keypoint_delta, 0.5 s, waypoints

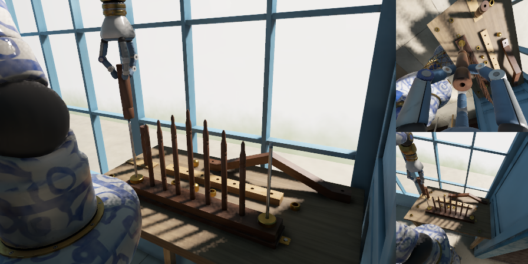R -215 94 766, 0 100 0, 100 0 -3, 24, tips 0 -20 146, 19 11 146, -16 9 146. Base. Camera 473, -1 34 94, 100 4 0

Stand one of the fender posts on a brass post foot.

R500513499513501501483501502t500521489i474483483m524484484
